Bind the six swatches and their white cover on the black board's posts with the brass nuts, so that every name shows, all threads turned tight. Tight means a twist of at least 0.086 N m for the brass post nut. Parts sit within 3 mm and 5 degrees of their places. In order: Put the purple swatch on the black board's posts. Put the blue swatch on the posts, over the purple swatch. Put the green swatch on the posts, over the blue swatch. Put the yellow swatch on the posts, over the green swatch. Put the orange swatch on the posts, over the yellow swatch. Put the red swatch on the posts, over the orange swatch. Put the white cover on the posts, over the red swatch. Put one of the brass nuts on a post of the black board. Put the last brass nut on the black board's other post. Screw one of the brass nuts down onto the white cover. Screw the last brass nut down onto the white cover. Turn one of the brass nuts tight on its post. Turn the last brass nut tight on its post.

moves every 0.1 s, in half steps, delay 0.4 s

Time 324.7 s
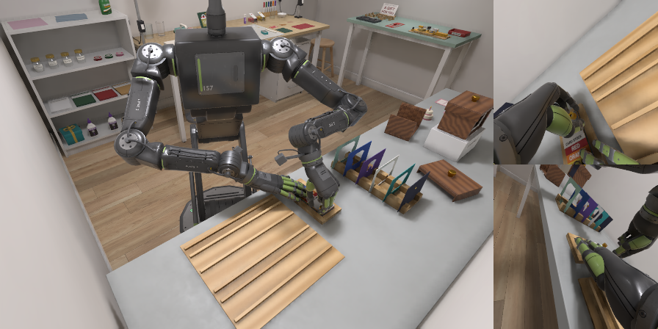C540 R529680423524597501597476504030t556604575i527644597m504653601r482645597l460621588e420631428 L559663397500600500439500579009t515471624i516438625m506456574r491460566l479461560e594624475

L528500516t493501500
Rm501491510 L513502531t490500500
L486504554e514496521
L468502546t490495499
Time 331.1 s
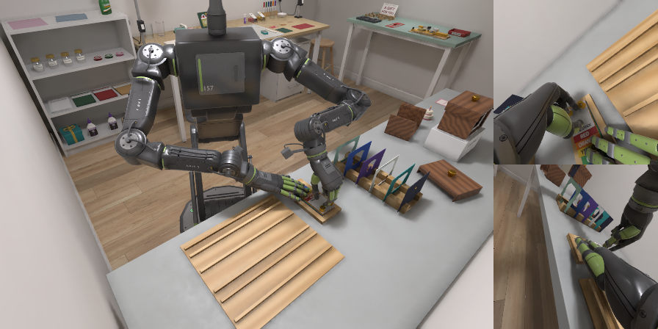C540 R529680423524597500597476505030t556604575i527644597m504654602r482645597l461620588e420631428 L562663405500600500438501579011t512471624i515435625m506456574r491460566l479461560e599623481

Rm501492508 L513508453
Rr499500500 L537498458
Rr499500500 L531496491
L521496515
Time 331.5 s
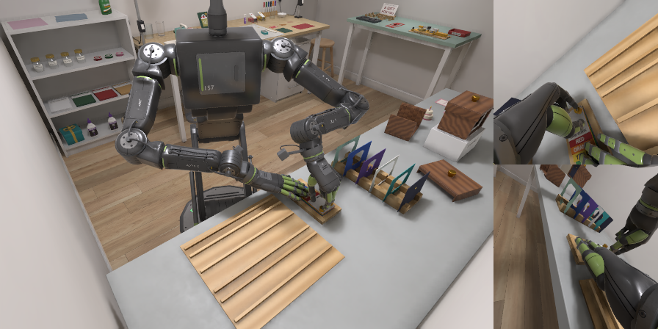C540 R529680423524597500597476504030t556604575i527644597m504653602r483645597l461621588e420632428 L559662401500600499438501579013t515471624i514430626m506456574r491460566l479461560e595624477

Rm499491509r499499501 L519498521
L520498517
Rm499491510r500499500 L527500518t493501501
Rr500499501 L513502531t490501501
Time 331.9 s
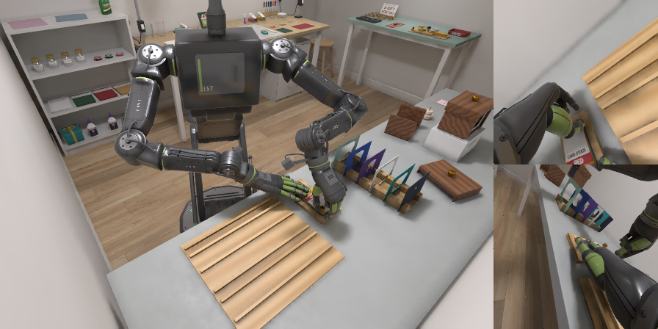C540 R529680423524597501597476504030t556604575i527644597m505654601r483646597l461621588e420631428 L563664394500600500439500579010t515471624i515435626m506456574r491460566l479461560e595623475

L484506554t488500500e511496519
Rr500499502 L465508547t489501500
Rm500491509 L469498513t499500500
L475498487t503500500
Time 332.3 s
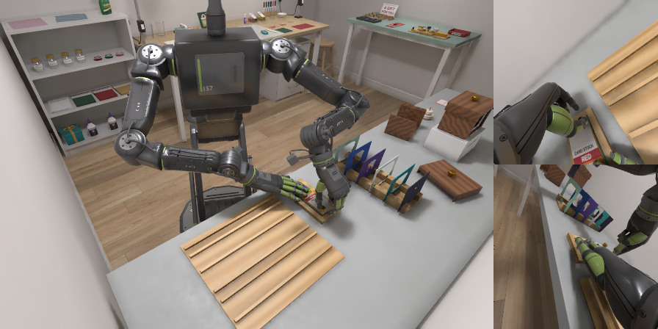C540 R529680423524597501597476504030t556604575i527644597m504654601r482646597l461621588e420631428 L566662397499600499439501580011t524472624i515435626m506456574r491460566l479461560e598622479

Rr501499501 L474498480i500501499
L469498477
L461498476
Rr500500499 L468498457i500499500
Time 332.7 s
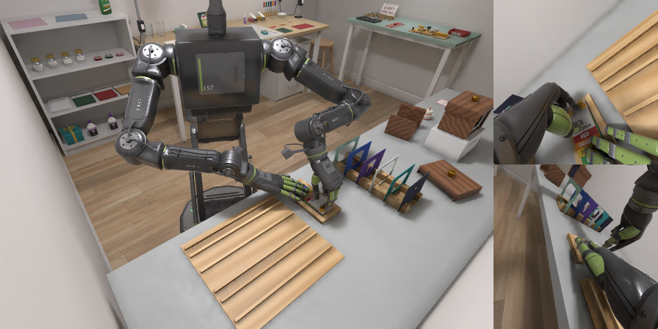C540 R529680423524597501597476504030t556604575i527644597m504653602r482645597l461621588e420631428 L563663405500600500438500579011t511471625i515435626m506456574r491460566l479461560e599622482

Rm503493507 L491500430i500499500
L502500429
L522504478
Rm500492509r500501500 L524498514
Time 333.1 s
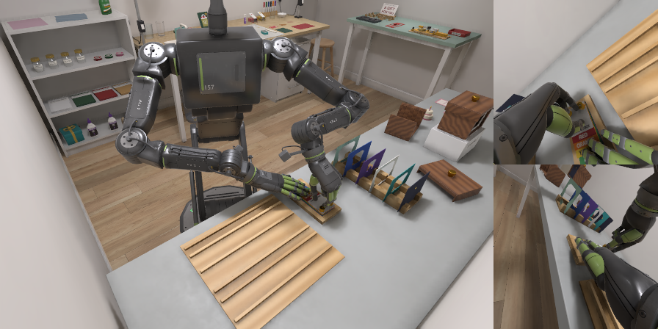C540 R530679424524597500597476504029t556604575i527644597m502652603r483644598l461621588e420631428 L562663405502600501436500577011t515471625i515435625m506456574r491460566l479461560e596623478

Rm498491510 L523496525
Rm497491510r499499502 L521496520
Rr500498502 L527498514
Rr500499501 L518500518t491499499
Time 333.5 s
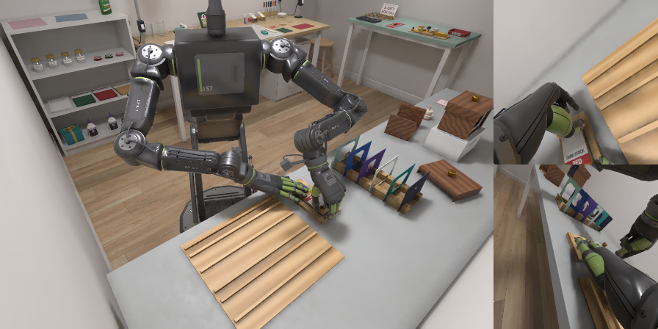C540 R529680422524597501597476504030t556604575i527644597m507654600r483645596l461621588e420631428 L562664394500600500439500579011t515471625i515435625m506456574r491460566l479461560e594623474

Rm499491509 L499502524
L479506519t489498499
Rm499491509 L470500501t496500500
Rm499491509 L477496493t501500500
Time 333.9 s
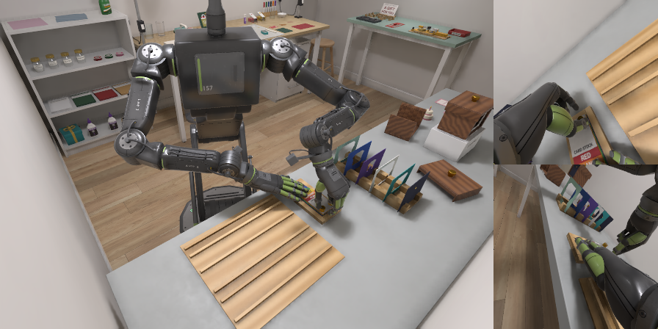C540 R529680423523597501597477504030t556604575i527644597m505654601r482646597l461621588e420631428 L565663397499600499439500580013t525473625i515435625m506456574r491460566l479461560e597622479

Rl500499500 L488496496
L496496500
Rm498491510
Rr500499501l499504495 Li500501500
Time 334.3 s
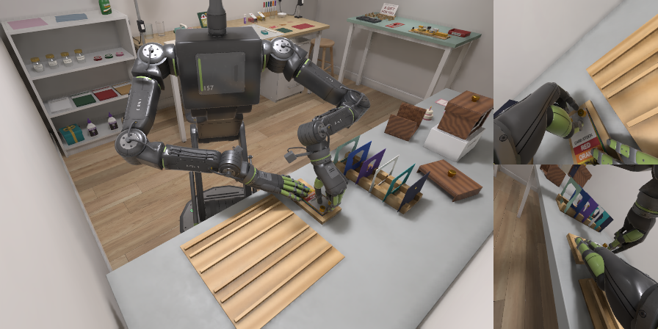C540 R530680423523597501597477505030t556604575i527644597m505654602r482646597l461621588e420631428 L564663401500600500439500579010t512471624i515435625m506456574r491460566l479461560e597623480

hold
Rm499492508
Rr501498501
hold
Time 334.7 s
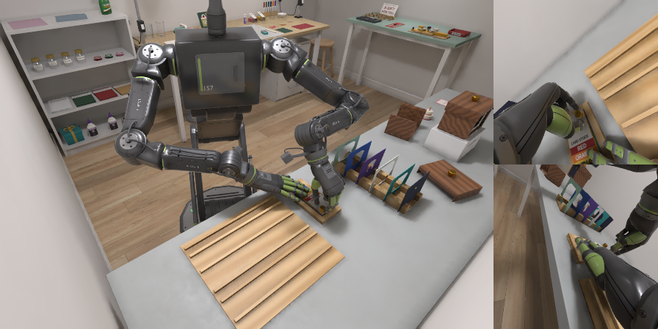C540 R529680423524597501597476505030t556604575i527644597m505654601r482646597l461618591e420631428 L562663400500600500439500579010t514471624i515435625m506456574r491460566l479461560e596623478

Rm498491509 L501492503
Rr500500501 L504480504
Rr500501500 L518476514e516480513
Rm499490509r500500501 L536486530
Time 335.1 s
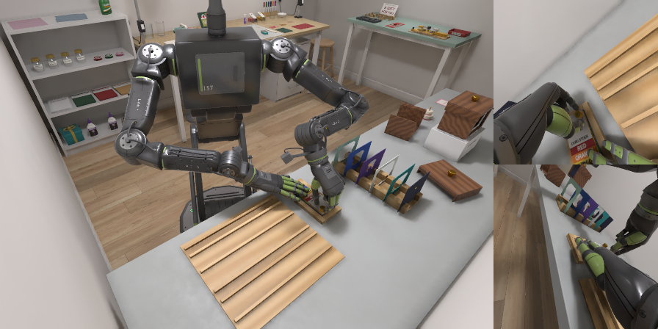C540 R529680423524597501597476505030t556604575i527644597m504654602r482645597l461620589e420631428 L562663400500600500439500579010t514471624i515435625m506456574r491460566l479461560e596623478

Rr500498502 L541500534
Rr500499501 L528514523
Rm499491510r500499501 L512516511
L503508504
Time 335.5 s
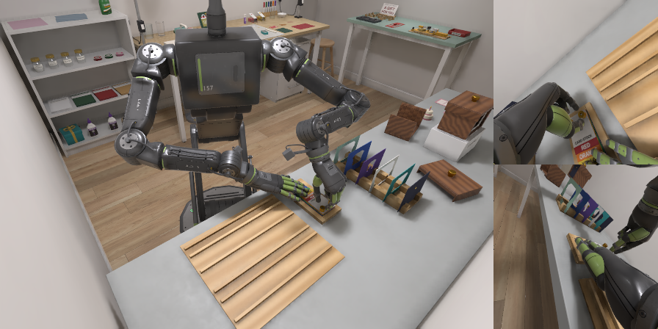C540 R529680423524597501597476505030t556604575i527644597m504654602r483645597l461620588e420631428 L564660401500600500439500579010t514471624i515435625m506456574r491460566l479461560e598621479

hold
hold
hold
Rm499490510
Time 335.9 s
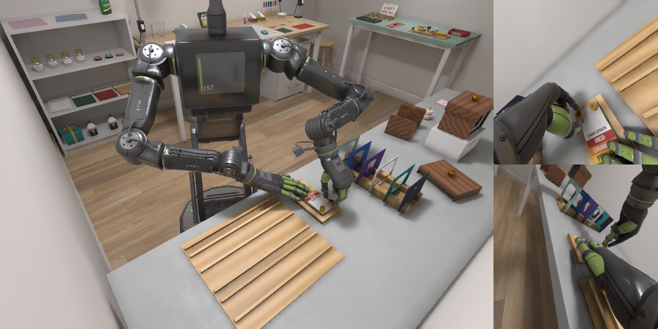C540 R530680423524597501597476505030t556604575i527644597m504653602r482645597l461620588e420631428 L570662406500600500439500579010t514471624i515435625m506456574r491460566l479461560e602620486

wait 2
L490500493
L485502481
L493502470
L506500467
L513498488
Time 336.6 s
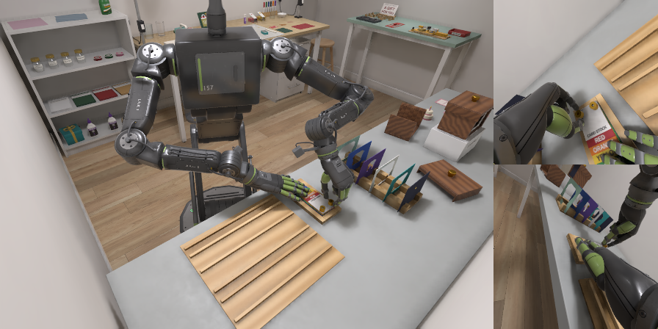C540 R529680423524597501597476505030t556604575i527644597m504653602r483645597l461621588e420631428 L570663406500600500439500579010t514471624i515435625m506456574r491460566l479461560e602620487

Rr500499502 L517496511
L519496521
Rr499499501 L521498520t498501501
Rm498490509 L526498520t494501501
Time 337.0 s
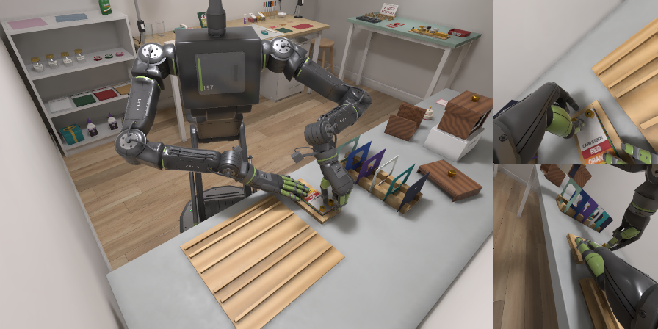C540 R529680423524597501597476505030t556604575i527644597m504653602r483645597l461621588e420631428 L570663400500600500439500579010t514471624i515435625m506456574r491460566l479461560e600621482

Rr499498501 L526500524t490501500
Rr499500500 L502502544t489501500
Rr500500499 L478502556t487497499
Rm499490509 L466500532t493496499
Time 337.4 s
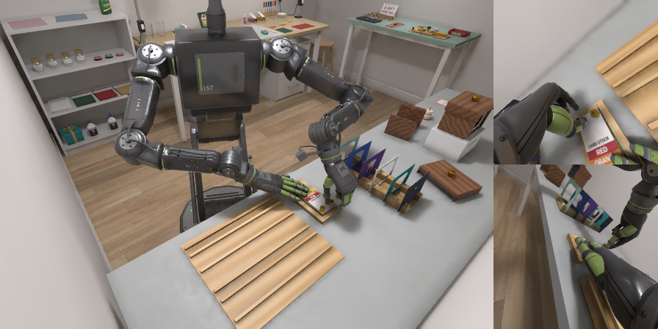C540 R529680423524597501597476505030t556604575i527644597m505653602r483645598l461621588e420631428 L572663402499600499439500580010t523471624i515435625m506456574r491460566l479461560e602620486

Rm500490509r500500498 L472498497t499498500
Rm500490509 L476498481t501499500e489506474
Rr500501497 L473498482e489502474
Rm500491509r501501497 L465498480
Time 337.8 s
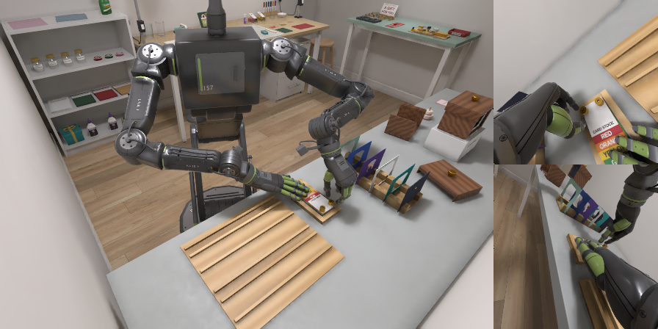C540 R530680423524597500597476505029t556604575i527644597m504652603r482644599l461621588e420631428 L572663410500600499439500579012t515473625i515435625m506456574r491460566l479461560e604619491

Rm500491509r501502496 L468500479t501500500i501509499
Rr500503495 L497500467i502512498
Rm499491509r499503494 L531498453
Rm499491510r499504493 L534496472i500501500
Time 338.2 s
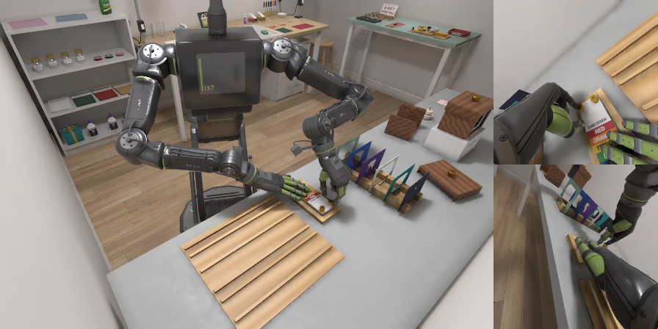C540 R530679423524597500597476505029t556604575i527644597m504651603r482643600l461621588e420631428 L569663409501600500438501578014t514471624i514428626m506456574r491460566l479461560e602620487

Rm499491510r499504492 L523498503i499498501
Rm499492509r499504492 L520498519
Rr500500499 L521498520i500499500
Rm499492508r500498504 L527498518t494500500
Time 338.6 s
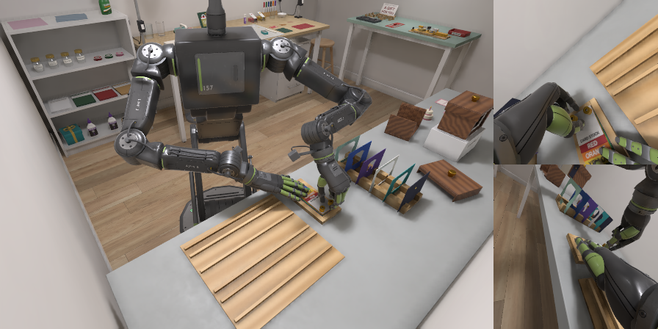C540 R529680423524597501597476505029t556604575i527644597m504653602r483645598l461621588e420631428 L568663401500600500439500579009t515471624i516437625m506456574r491460566l479461560e600621482

Rm499492508r500498504 L525500522t490500500
Rr500497505 L501500543t489499500
Rm498489511 L477502558t485496499
Rm499489511l500499500 L466498532t493496499
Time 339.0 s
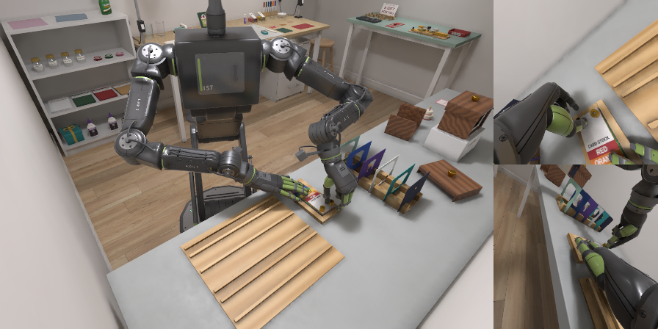C540 R529680423524597501597476505030t556604575i527644597m505654601r482649591l461621588e420631428 L572663402499600499439500580011t523472625i515435626m506456574r491460566l479461560e602620486

Rm499490511r501497503 L472498497t500499500
Rr501499501 L478498482t503500500
Rr501498502l499504495 L474498480
Rm500492508r500500499 L465498480
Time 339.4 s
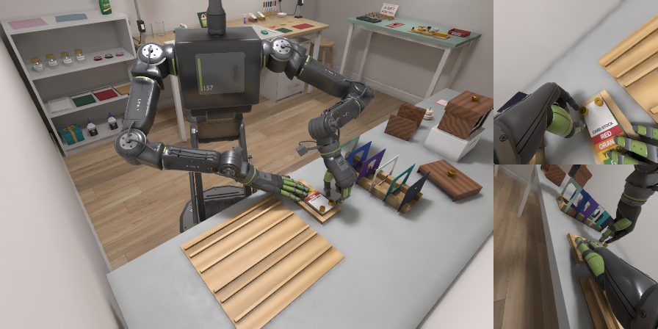C540 R529680423523597501597477505030t556604575i527644597m504654601r482646596l461621588e420631428 L572663410500600499439500579011t514472625i515435625m506456574r491460566l479461560e604619491

Rm500491509 L467498481i502509499
L497500467i502512498e490496475
Rm499492508 L531498453i500506499
Rm499492508 L536498473i499500500
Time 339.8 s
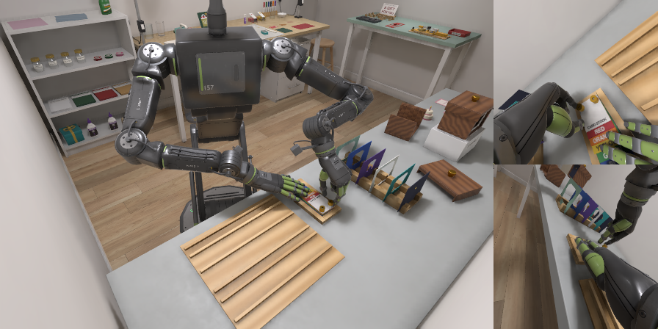C540 R530680423524597500597476505030t556604575i527644597m504653603r483645598l461619590e420631428 L569663409501600500438501578014t514471624i514428627m506456574r491460566l479461560e602621488

Rr500500501 L525496504
Rm499491509r500499502 L520498519i500498500
Rr500499501 L521498520i500499500
Rr500499501 L527500518t493499500
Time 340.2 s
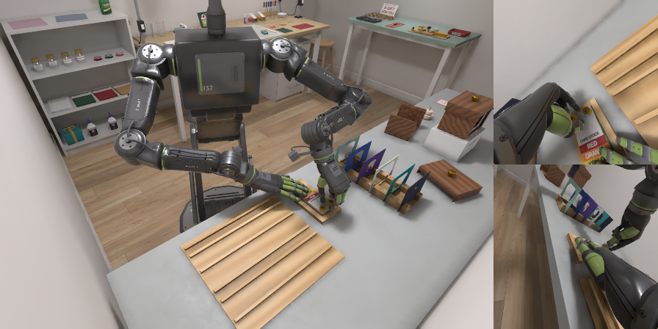C540 R529680423524597501597476505030t556604575i527644597m505654602r482645597l461620589e420631428 L568663401500600500439500579009t515471624i516437625m506456574r491460566l479461560e600621482

L525500522t490499500
Rm499490510 L502502544t489499500
Rr500499502 L477502558t488495499
Rm499490510 L466498532t494496499
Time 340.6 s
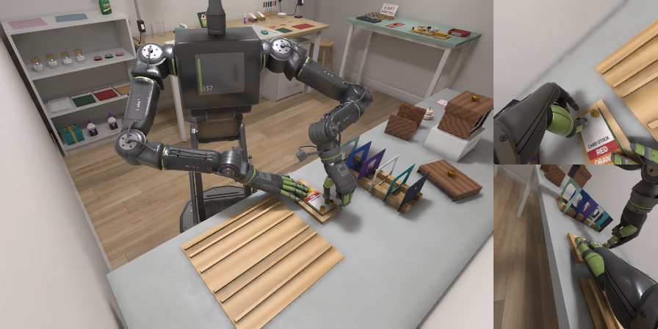C540 R529680423524597501597476505030t556604575i527644597m505654601r482645597l461620588e420631428 L572663402499600499439500580011t523472625i515436625m506456574r491460566l479461560e602620486

Rr500499501 L472498497t499499499
L476498481t501500500
L472498479
L465498480
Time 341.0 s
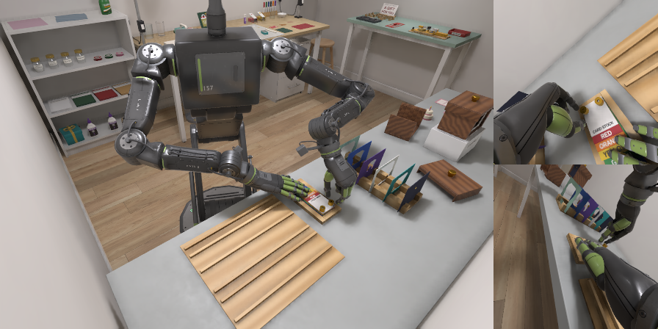C540 R530680423523597501597477505030t556604575i527644597m504653602r482645597l461620588e420631428 L572663410500600499439500579011t515472625i515436625m506456574r491460566l479461560e604619491

Rm500492508 L466498478i501508499
Rr500501498 L496500464i502512498
Rm499493507 L529498452i501508498
Rr499501498 L536498473i500501500
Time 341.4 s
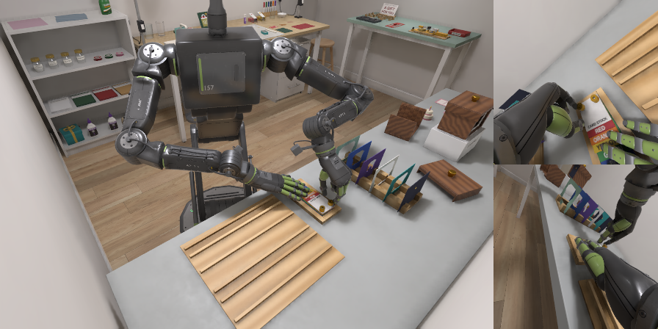C540 R530680423524597500597476505029t556604575i527644597m504652603r482644599l461621588e420631428 L570663409501600500438501578014t514471624i514428626m506456574r491460566l479461560e602621488

Rr499501497 L524498506i500498501
Rr499501497 L518496518
Rr499501497 L521498520
Rr499502496 L527500518i499500500e516484522
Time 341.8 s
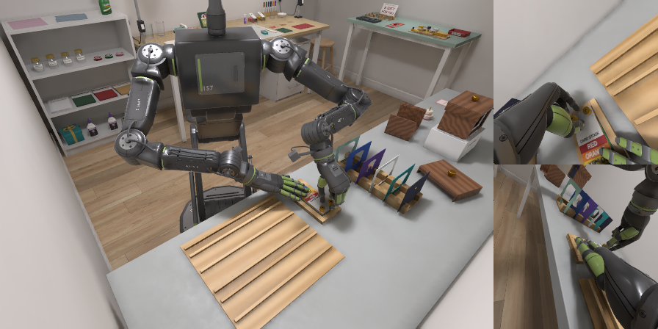C540 R529680423524597500597476505029t556604575i527644597m504653603r483644599l461621588e420631428 L568663401500600500439500579010t514471625i516437625m506456574r491460566l479461560e600622482

Rr499502495 L525500522t490499499
Rr499503494 L501500543t487497499
L476502557t486493498
Rr500499502 L466500532t495496499
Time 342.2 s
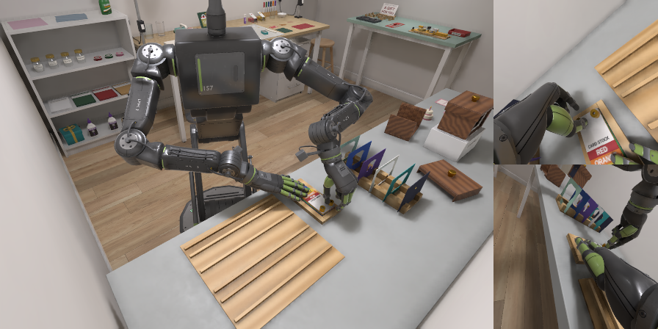C540 R529680423524597501597476505030t556604575i527644597m504653602r483645598l461621588e420631428 L572663402499600499439500580011t523472625i516435626m506456574r491460566l479461560e602621486

L474498498t501500500
L478498482t503501501
Rr501498502 L472496479
Rm500492509 L465496480i501503499
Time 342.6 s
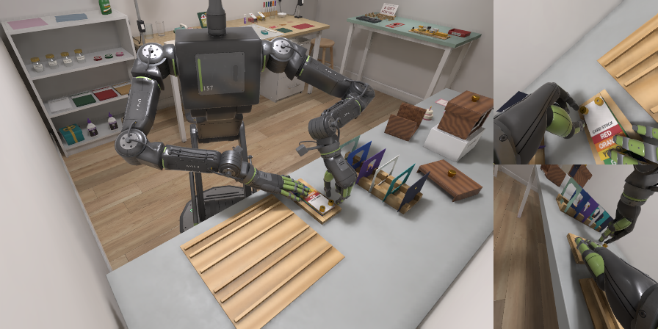C540 R530680423523597501597477505030t556604575i527644597m504654601r482647593l461621588e420631428 L572663410500600499439500579011t513471624i515435626m506456574r491460566l479461560e604619491

Rm500492509 L465498480i502509498
Rr500500501 L497500467i502512498
Rr499500500 L531498453
Rr500499502 L537498472i499500500
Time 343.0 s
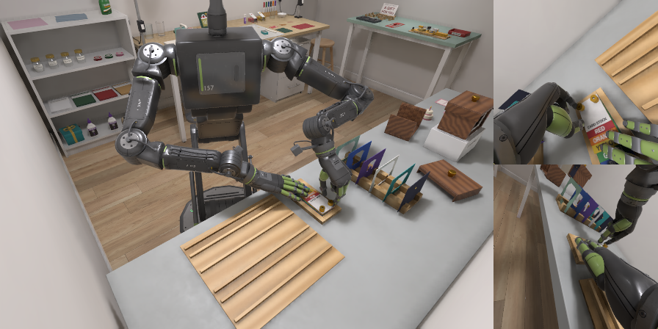C540 R530680423524597501597476505030t556604575i527644597m504653602r482645597l460621588e420631428 L570663409501600500438501578014t514471624i514428627m506456574r491460566l479461560e602621488

Rr500499502 L525498504
L520496519
Rm499492509r499500500l500499500 L521498520i500499500
Rr500499501 L525500517t494499499i500499500
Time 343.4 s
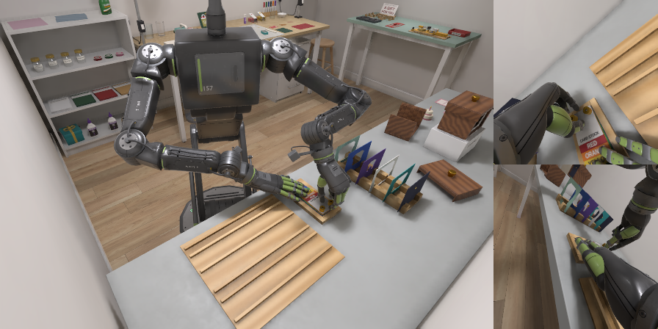C540 R529680423524597501597476505030t556604575i527644597m505654601r482646596l460621588e420631428 L568663401500600500439500579010t514472625i516438625m506456574r491460566l479461560e600622483

Rm499491509l500499500 L525500522t490498499
Rm499489510r500498502l499504495 L503500542t489497499
Rr500499500 L476502555t488492498e510494521
Rm499491508 L463500533t497496499
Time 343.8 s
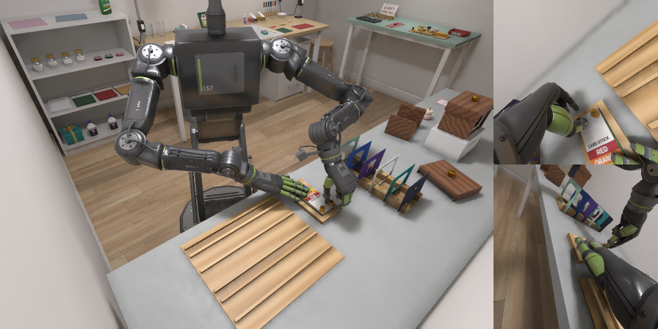C540 R529680423524597501597476505030t556604575i527644597m505654601r482646597l461620588e420631428 L572663402499600499439500580011t523473625i515436625m506456574r491460566l479461560e602620486

Rm499492508 L472498497t501499500
Rm499492508r500501498 L476498481
Rr501501497 L474496480
Rm500492508r501501497 Lt501501500
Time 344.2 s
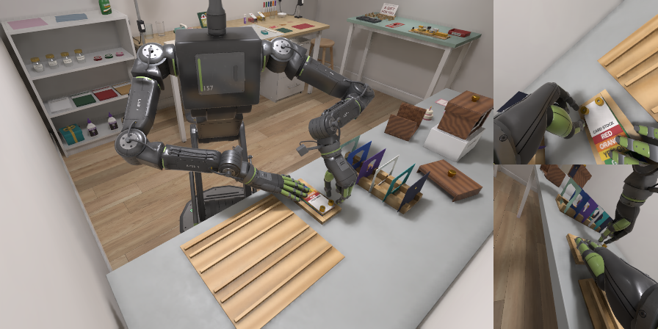C540 R530680423524597500597476505029t556604575i527644597m504652603r482644599l461620589e420631428 L572663410500600499439500579010t514471624i515436625m506456574r491460566l479461560e604619491

Rr501501497 L478498491i501506499
Rm500493508r500502496 Li502511499
Rm499493508r500502495 Li502513498
Rm498493508r499503494 Li501514498
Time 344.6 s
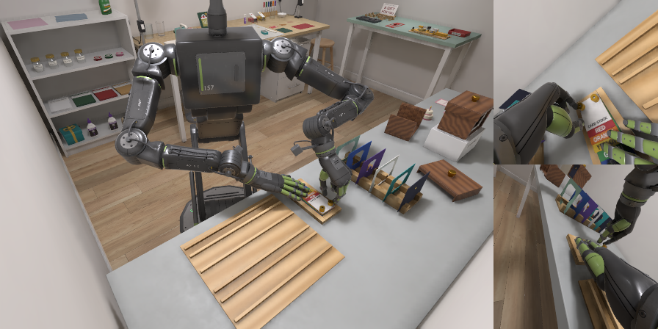C540 R530680423524597500597476505029t556604575i527644597m504652603r482644599l461620588e420631428 L570663410501600500438501578013t514470624i514430626m506456574r491460566l479461560e603620488

Rm498493508r499503493 L494500504i501514497
Rm498492508r499500500 L487500500i501515497
Rm498491509r500500502 L482500491i502515496
L505498469i501513497
